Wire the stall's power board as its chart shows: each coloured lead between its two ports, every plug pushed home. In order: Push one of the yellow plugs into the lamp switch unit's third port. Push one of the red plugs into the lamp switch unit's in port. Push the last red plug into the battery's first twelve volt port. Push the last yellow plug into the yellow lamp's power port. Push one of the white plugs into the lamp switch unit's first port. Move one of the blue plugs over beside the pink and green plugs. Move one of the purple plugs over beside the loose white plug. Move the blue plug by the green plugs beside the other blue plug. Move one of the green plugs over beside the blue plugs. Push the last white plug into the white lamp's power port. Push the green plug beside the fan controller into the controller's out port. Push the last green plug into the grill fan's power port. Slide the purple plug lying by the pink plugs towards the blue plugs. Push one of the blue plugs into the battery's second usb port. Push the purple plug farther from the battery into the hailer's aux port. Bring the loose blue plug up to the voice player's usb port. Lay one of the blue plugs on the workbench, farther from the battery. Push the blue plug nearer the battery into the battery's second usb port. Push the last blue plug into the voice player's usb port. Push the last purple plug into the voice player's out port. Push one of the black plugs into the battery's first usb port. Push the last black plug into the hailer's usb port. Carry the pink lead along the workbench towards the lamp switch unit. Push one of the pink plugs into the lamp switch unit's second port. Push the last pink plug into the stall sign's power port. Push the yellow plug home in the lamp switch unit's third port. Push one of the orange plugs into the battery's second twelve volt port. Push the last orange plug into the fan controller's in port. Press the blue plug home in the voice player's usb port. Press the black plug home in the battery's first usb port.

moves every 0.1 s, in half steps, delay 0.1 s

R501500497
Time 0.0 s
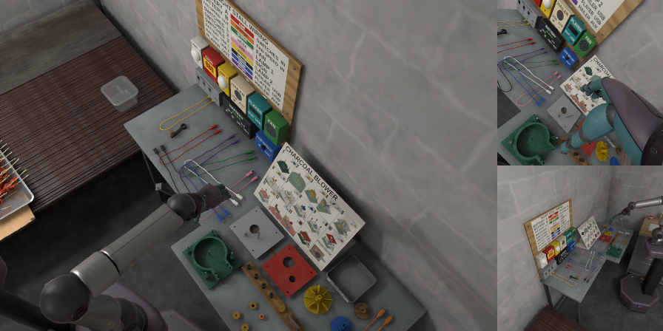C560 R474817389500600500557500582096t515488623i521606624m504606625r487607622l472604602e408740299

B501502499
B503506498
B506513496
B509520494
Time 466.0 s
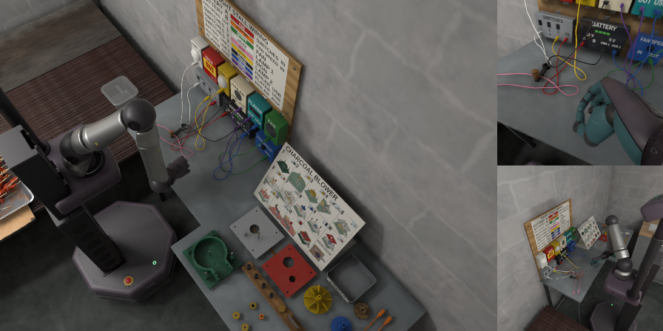C560 R431901471472587541577495564000t517538606i519550607m507544568r490541560l479540554e422771443

R514566477490506491500
R510552483491506493500
R504532490
R501516493
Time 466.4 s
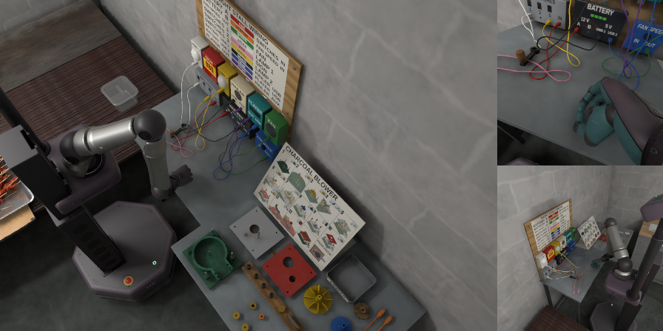C560 R434911468477590537579495562000t517538606i519550607m507544568r490541560l479540554e429781440

hold
R499500498499500498500
hold
hold
R491484510500496500500
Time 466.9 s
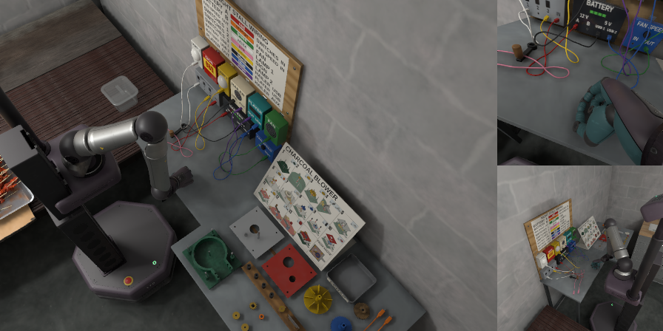C560 R434912467478590537579494561000t517538606i519550607m507544568r490541560l479540554e430782440

R482466520503490501500
R474444532503484503500
R469434539503480503500
R470436538503480503500
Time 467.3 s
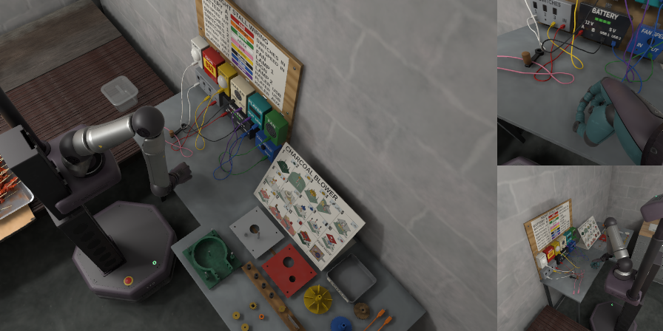C560 R432907470475590536576494565000t517538606i519550607m507544568r490541560l479540554e428778442

R476448532503484503500
R484466520
hold
hold
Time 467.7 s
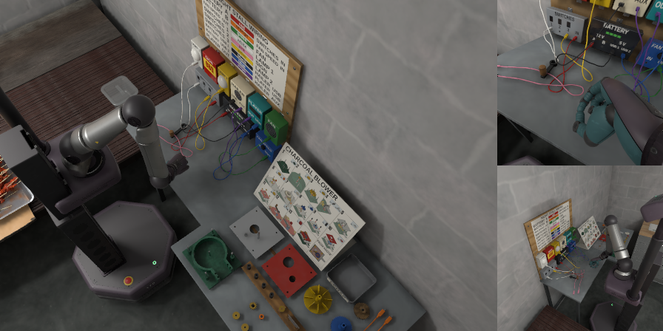C560 R428899475471589535570494571000t517538606i519550607m507544568r490541560l479540554e422770446

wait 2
R497500499
hold
Rt501501501i500500502
Rt501494507i497511512m499500501r500500501
Rt500476518i495533519m499500502r500500502l501500501
Rt497460516i495547513r500499503l500500502
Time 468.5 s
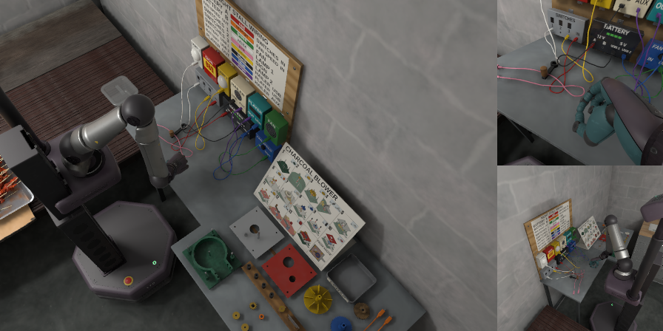C560 R428899475471589535570494571000t517537609i518553612m507544568r490541560l479540554e421770446

Rt499463508i498540502m500500502r500498504l500500503
Rt499475500i501520497m500499505
Rt500488498i502508498r500500502l500500502
Rt499494498
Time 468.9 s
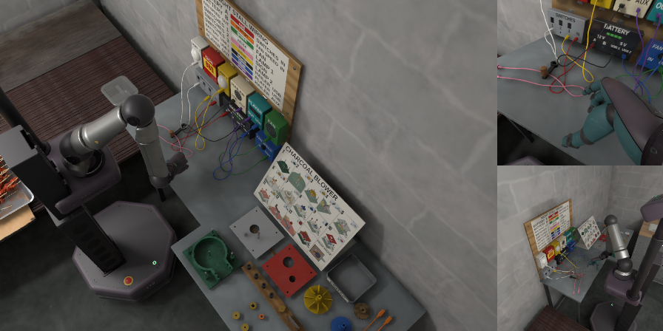C560 R428899475471589535570494571064t516494624i514603624m506544572r490539565l479540557e421770446

Rt499498499r500501501l500499501
hold
Rt500506501i500497501l500499501
R490500513500498500500t500518502i499488502
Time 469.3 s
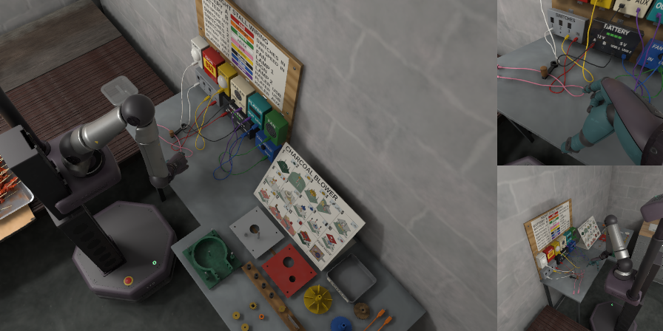C560 R428899475471589535570494571071t515489623i516606624m506543575r490540566l478539559e421770446

R481502532501494502500
R465504558502490504500t500513500i500487500
R455504579503488507500t500512500i500490500
R446506594503486507500t500514500i500490500
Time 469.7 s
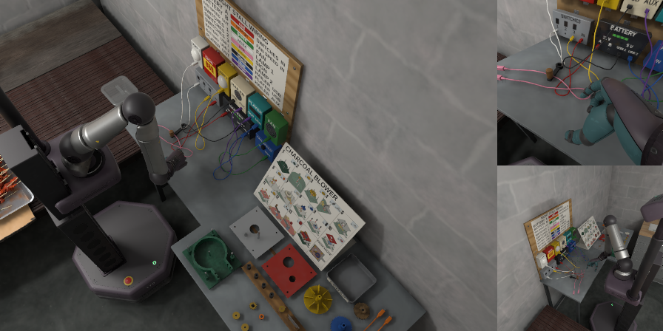C560 R425900480469588535568495574044t515508624i515589626m506543575r490540566l478539559e422770448

R443506602504486509500t500513500i500489500
R440508605504486509500t500510500i500489500
R438506606504486509500t500508500i500488500
R438506606503486507500t500508500i500487500
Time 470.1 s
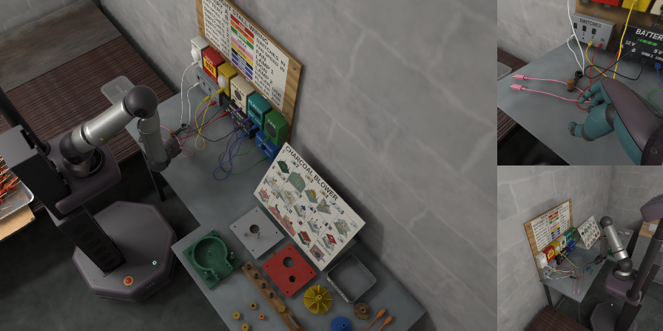C560 R416901496462586534562497578022t515523625i515576626m506543575r490540566l478539559e423771456

R438506606503486507500t500501499i500495499l501500500
R440508605503484507500t500501500i500496500
R440508605504484509500t500504499i500494499m500501499
R440506605504484509500t501511498i501488498m500500497r500500497l500500498
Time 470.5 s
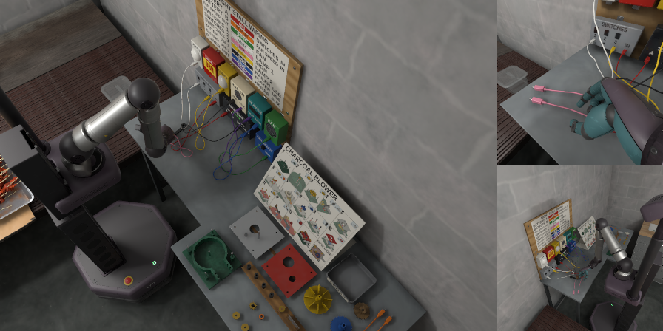C560 R406902513455584531555498583013t515527624i515567626m506543574r490540566l479539559e423774466

R440506605504486509500t500501500i500498500m500501500r500499500l500500501
R441506603503486507500t501504499i501496499m501500500r500500499l500500499
R445506597503488507500t499496501i499505501m500500502r500500501l500500501
R451506581503488507500
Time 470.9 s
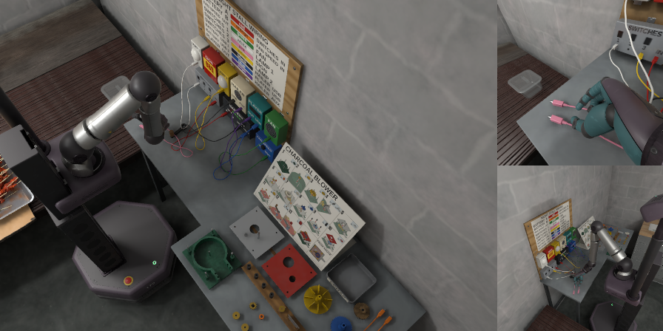C560 R397903530449581529548500587004t516533623i516560624m507544573r490540565l479539559e422777476

R463504563i499504501
R476502540
hold
hold
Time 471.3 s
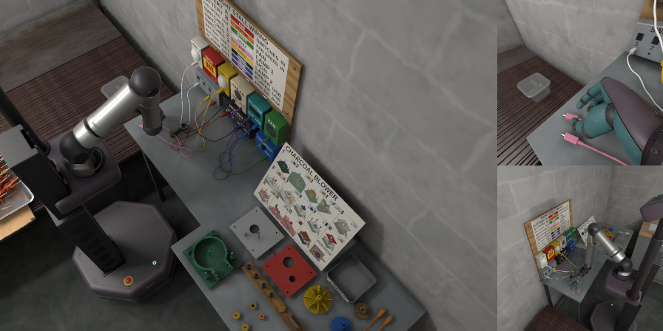C560 R391904540445579527545500590009t515530624i515564625m506544575r490540566l478539559e421780483

hold
hold
R498516496
R498534494500502500500
R497546497
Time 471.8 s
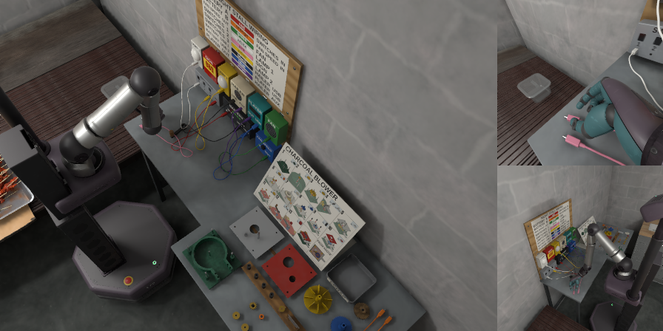C560 R391904540445579527545500589009t515529624i515564625m506544575r490540566l478539559e421780484

R493542499
R492528501
hold
R497506499
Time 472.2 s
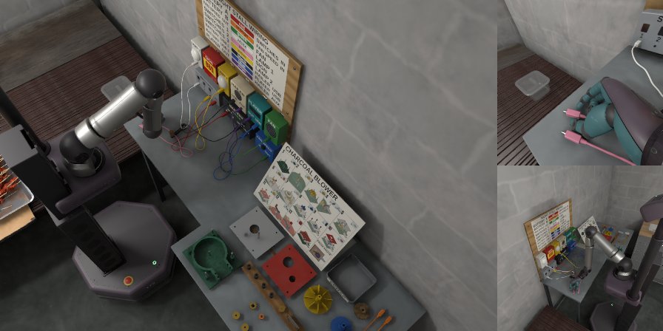C560 R390911540445579528545500589009t515530624i515564625m506544575r490540566l478539559e424787487

hold
hold
Rt499504500i500495500
hold
Rt499505500i500494500
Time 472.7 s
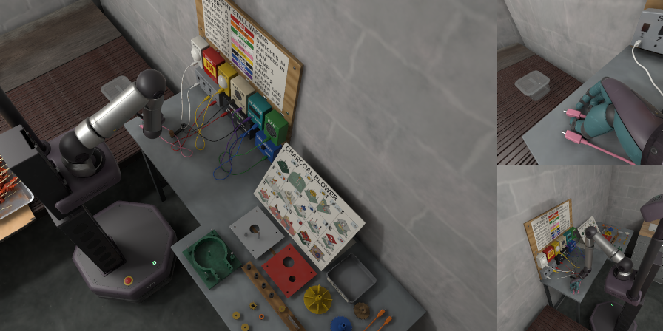C560 R390911540445579528545500589008t516530624i515563626m506544575r490540566l478539559e424787487

Rt499505500i501493500
Ri501493500
Rt499505500i501491499
Rt499505498i501491497
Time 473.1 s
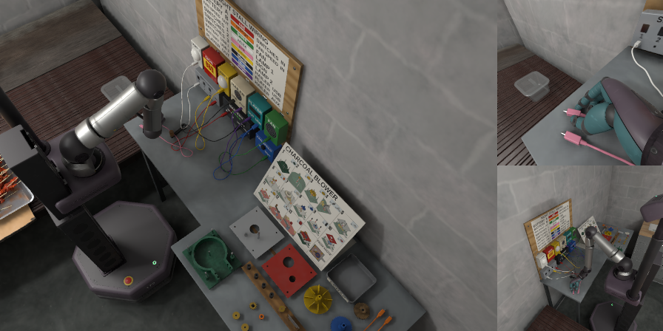C560 R390911541446579529546499589002t516534625i516559627m506544575r490540566l478539559e424787487

Rt500514495i503482493m500500497r500500498l500500498
Rt502523490i505474487r500500497l501500497
Rt502525489i505473487m500500497r500500497
Rm500500497r500500497l501501497
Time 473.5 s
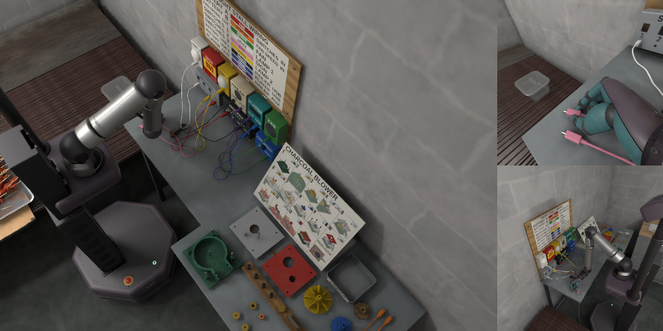C560 R390911540445579528545499589000t516536624i516556626m506544572r490540563l479539557e424787487

Ri505474488m500500497r500500497
Rm500500497r500500497l500500498
Rm500500497r500501497l500500498
hold
Rm500500497r500501498l500501498
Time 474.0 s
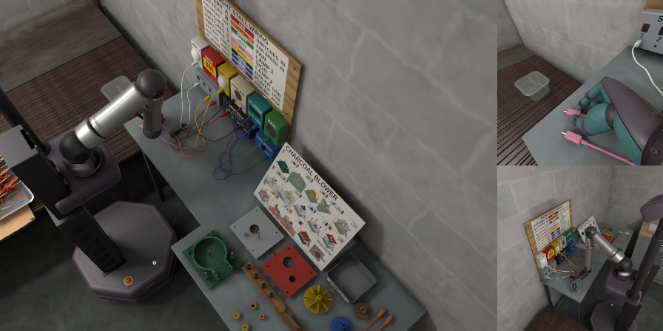C560 R390911540446579528545499589000t516536624i516556626m506544567r490540559l479540554e424787487

R497502497
R499482498500502500500m500500497r500501498l500501498
R500462500501506502500
R505454507501518502500t501521492i504477490m500501498l500501499
R509462511502532504500t501513496i503484494r499501499
